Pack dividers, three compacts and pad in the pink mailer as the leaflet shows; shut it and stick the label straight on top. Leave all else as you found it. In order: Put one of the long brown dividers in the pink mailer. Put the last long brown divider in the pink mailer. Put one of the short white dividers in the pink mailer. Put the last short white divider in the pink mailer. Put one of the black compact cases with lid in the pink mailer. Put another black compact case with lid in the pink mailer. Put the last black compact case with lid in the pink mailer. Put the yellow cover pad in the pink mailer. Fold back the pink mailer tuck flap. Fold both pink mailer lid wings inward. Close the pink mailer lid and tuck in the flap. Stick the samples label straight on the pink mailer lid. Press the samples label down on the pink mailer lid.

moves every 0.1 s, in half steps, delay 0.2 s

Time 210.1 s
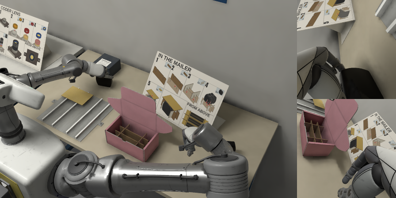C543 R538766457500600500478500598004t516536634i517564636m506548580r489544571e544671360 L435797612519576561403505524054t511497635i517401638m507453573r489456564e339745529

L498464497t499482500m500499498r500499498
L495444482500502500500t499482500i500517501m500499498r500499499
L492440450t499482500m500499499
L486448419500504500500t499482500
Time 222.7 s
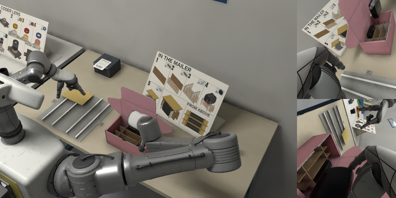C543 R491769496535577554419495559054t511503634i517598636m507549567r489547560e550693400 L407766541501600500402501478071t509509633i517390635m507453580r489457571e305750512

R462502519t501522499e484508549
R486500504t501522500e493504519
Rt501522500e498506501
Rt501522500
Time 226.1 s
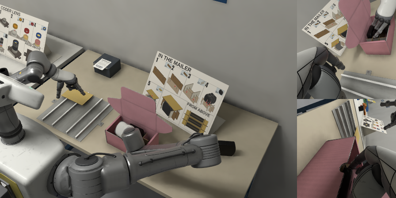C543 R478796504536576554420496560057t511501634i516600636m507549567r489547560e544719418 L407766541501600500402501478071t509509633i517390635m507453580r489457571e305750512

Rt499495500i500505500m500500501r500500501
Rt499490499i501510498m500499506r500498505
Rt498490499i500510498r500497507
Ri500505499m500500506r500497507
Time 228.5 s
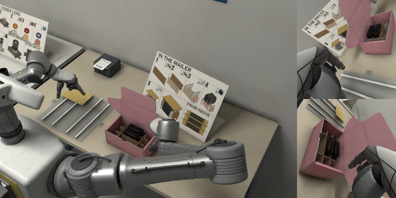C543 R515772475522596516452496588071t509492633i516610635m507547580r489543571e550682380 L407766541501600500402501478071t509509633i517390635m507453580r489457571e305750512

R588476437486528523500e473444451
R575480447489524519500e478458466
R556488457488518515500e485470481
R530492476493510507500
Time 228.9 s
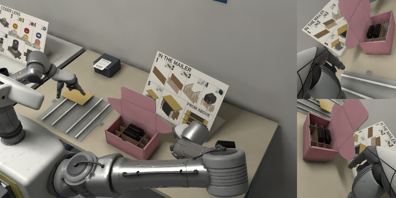C543 R533767461505600504472497596071t509492633i516610635m507547580r489543571e545669364 L407766541501600500402501478071t509509633i517390635m507453580r489457571e305750512

hold
hold
hold
B502500500
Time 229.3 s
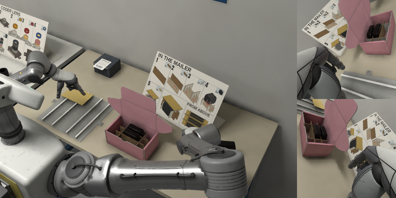C543 R538766457500600500478499598071t509492633i516610635m507547580r489543571e543666360 L407766541501600500402501478071t509509633i517390635m507453580r489457571e305750512

B510500500
B522500500
B532500501
B534500501
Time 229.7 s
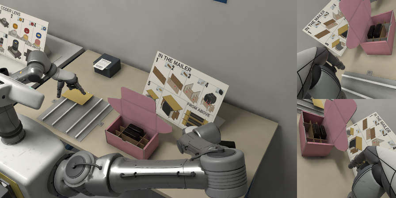C543 R539766458501600500478500598071t509492633i516610635m507547580r489543571e544666362 L408766542501600500402501478071t509509633i517390635m507453580r489457571e306750513

B528500501
B515500500
hold
hold
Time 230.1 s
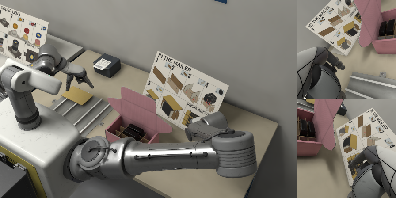C543 R547767472500600499478501598071t509492633i516610635m507547580r489543571e551666373 L416767555500600499403500478071t509509633i517390635m507453580r489457571e313750524

hold
hold
hold
hold
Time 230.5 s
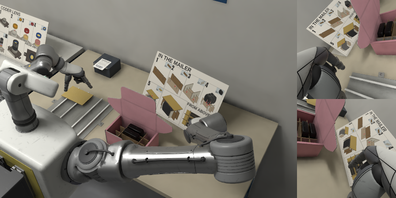C543 R546766469501600500478500598071t509492633i516610635m507547580r489543571e551666372 L414766552501600500402501478071t509509633i517390635m507453580r489457571e312750524

hold
hold
hold
hold
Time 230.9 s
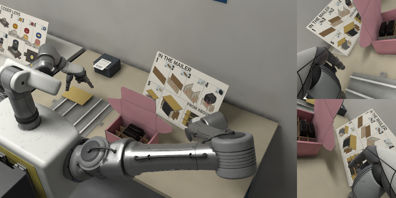C543 R547766470500600500478500598071t509492633i516610635m507547580r489543571e551666373 L415766554501600500402501478071t509509633i517390635m507453580r489457571e313750525

R513506506502488496500e504498521
R528514511505476492500e508502531
R541518516506466491500e515524531
R548522519507460488500e521548522
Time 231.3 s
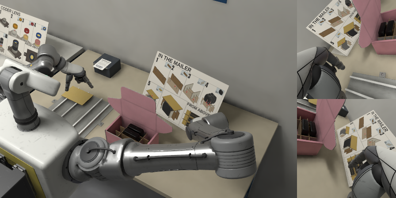C543 R548767471502600501473499596071t509492633i516610635m507547580r489543571e551666374 L415766553501600500402501478071t509509633i517390635m507453580r489457571e313750525

R556526521510450486500e525564524
R570532524514440484500e526566540
R578534529516434485500
R581536534517432486500
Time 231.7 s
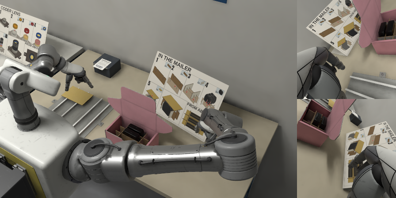C543 R560773475509599509444498583071t509492633i516610635m507547580r489543571e555674379 L415766553501600500402501478071t509509633i517390635m507453580r489457571e313750525

R580536532519432488500
R578534529521436489500
R567528524519446493500
R551522517513460494500
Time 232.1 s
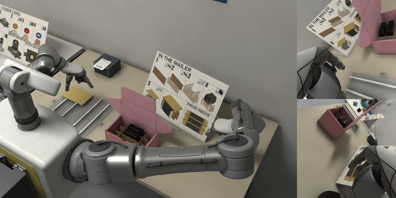C543 R577780483509596527411495546071t509492633i516610635m507547580r489543571e560690391 L415766553501600500402501478071t509509633i517390635m507453580r489457571e313750524

R533514510508474495500
R514504503504488495500
hold
R499496498
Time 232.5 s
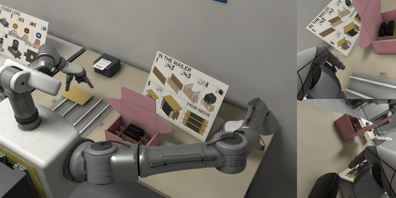C543 R587785487503593538402494521071t509492633i516610635m507547580r489543571e560703405 L415766553501600500402501478071t509509633i517390635m507453580r489457571e313750524

hold
R499498498499500498500
hold
R497498499
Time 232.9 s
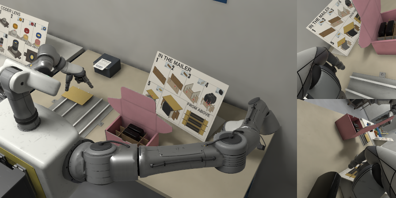C543 R587785486504593538402496521071t509492633i516610635m507547580r489543571e560704405 L415766553501600500402501478071t509509633i517390635m507453580r489457571e313750524

hold
hold
R496496500
hold
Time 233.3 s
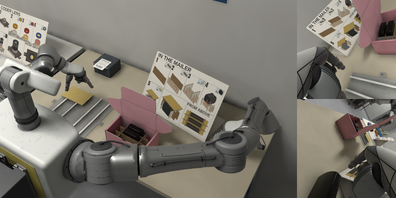C543 R587785487504593537402496521071t509492633i516610635m507547580r489543571e560704405 L415766553501600500402501478071t509509633i517390635m507453580r489457571e313750524

hold
R496498498
hold
R496500498
R493512497500496500500
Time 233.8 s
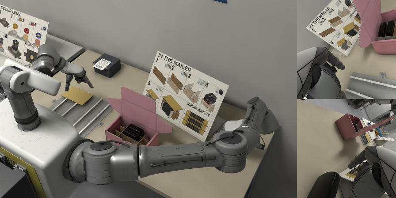C543 R586785487504593537402496521071t509492633i516610635m507547580r489543571e560703405 L415766553501600500402501478071t509509633i517390635m507453580r489457571e313750524

R491528496500492500500
R492538498
R494538502500496500500
R495534503
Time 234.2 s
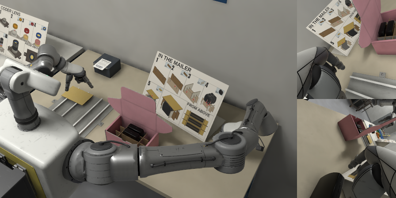C543 R585789486503593537402496517071t509492633i516610635m507547580r489543571e560705406 L415766553501600500402501478071t509509633i517390635m507453580r489457571e313750524

R498532504
R498518504
R498506501
hold
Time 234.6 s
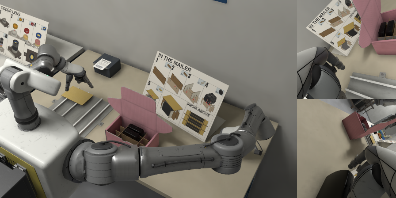C543 R585796488502593537401496516071t509492633i516610635m507547580r489543571e559711409 L415766553501600500402501478071t509509633i517390635m507453580r489457571e313750524

hold
Rt500503501i500495501
Rt501506501i500492501
Rt501506500
Ri500495500
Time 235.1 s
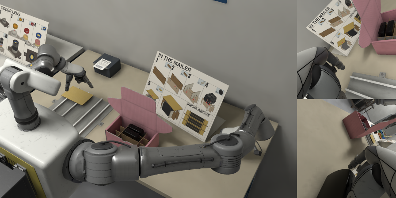C543 R585797488502593537401496516068t509493634i516607635m507547580r489543571e559712410 L415766553501600500402501478071t509509633i517390635m507453580r489457571e313750524

Rt501503500i500496500
Rt501505500i500496500
Rt501505500i500496500
Rt500503500i500497500
Rt500510501i500488501m500500498r500500498
Rt500519501i501480500m500500496r500500497
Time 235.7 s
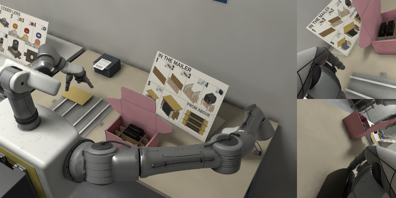C543 R585797488502593537401496516057t510500633i516599635m507547580r489543571e559712410 L415766553501600500402501478071t509509633i517390635m507453580r489457571e313750524

Rt500523501i501477500r500500497
Rt501524500i502477499m500500497r500500497
Rt501524500m500500497r500500497
Rt500524499i501477499m500500497r500500497
Rt501524499m500500497r500501497
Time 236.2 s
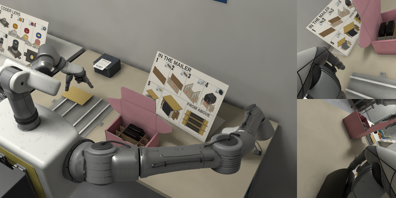C543 R585797488502593537401496516055t511501634i516597636m507547576r489543567e559712410 L415766553501600500402501478071t509509633i517390635m507453580r489457571e313750524

R498496497t501524499m500500497r500501497
R498478497t500524500m500500497r500501497
R499458498t500524500m500500497
R499444498t500524500m500501498r500501498
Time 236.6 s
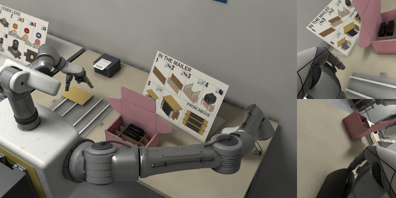C543 R585797488502593537401496516055t511501634i516597636m507547572r489544563e559712410 L415766553501600500402501478071t509509633i517390635m507453580r489457571e313750524

R497444499t500524500m500501498
R497462499t500524500m500501499r500502499
R497484499t500524500m500501499
Rt500524499
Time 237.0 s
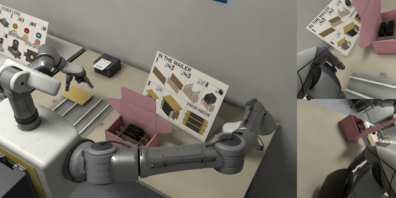C543 R585787488503593537401496516055t511501634i516597636m507548568r489545561e560706406 L415766553501600500402501478071t509509633i517390635m507453580r489457571e313750524

Rt500524499
Rt500524500
Rt500524500 B492500500
Rt500524500 B477500500
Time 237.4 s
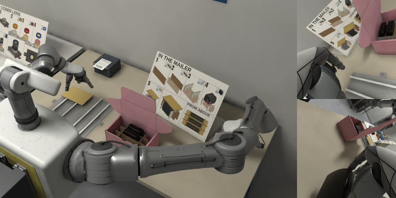C543 R585786488502593537401496516055t511501634i516597636m507549567r489547560e560706406 L415766553501600500402501478071t509509633i517390635m507453580r489457571e313750524

Rt500524500 B465500501
Rt500524500 B463500501
Rt500524499 B472500500
Rt500524499
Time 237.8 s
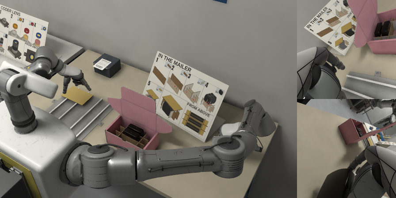C543 R581786482502593537401496516056t511501634i516597636m507549567r489547560e556705399 L411767548501600500403500478071t509509633i517390635m507453580r489457571e308750517

Rt500524499
Rt500524500
Rt500524500
Rt500524500
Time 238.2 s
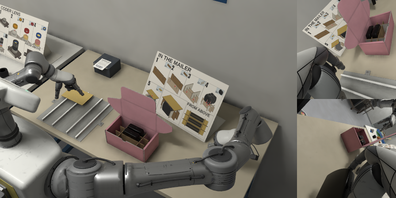C543 R576785474502593538401496516055t511501634i516597636m507549567r489547560e551706394 L407766540501600500403501478071t509509633i517390635m507453580r489457571e305750512

Rt500524500
Rt500524500i502477499
Rt500524499
Rt499524499
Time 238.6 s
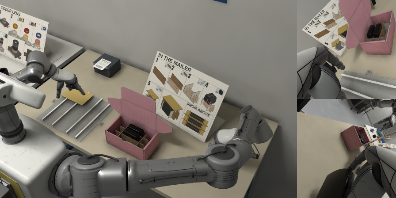C543 R577785475502593537401496516056t511501634i516597636m507549567r489547560e552705393 L407766540501600500403501478071t509509633i517390635m507453580r489457571e304750512

Rt500524500
Rt500524500
R478488495500502500500t500524500
R454482498500506500500t500524500
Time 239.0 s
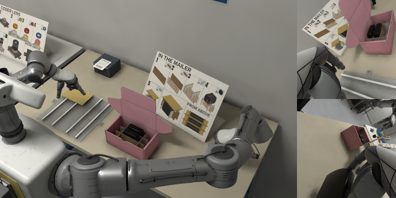C543 R577786476502593537401496516055t511501634i517597636m507549567r489547560e552706394 L407767541501600500403501478071t509509634i517390635m507453580r489457571e305750512

R427472501502510499500t500524500
R406464501500512500500t500524500
R390460499500514500500t500524500e498448449
R384458500501514502500t500524500e496448460
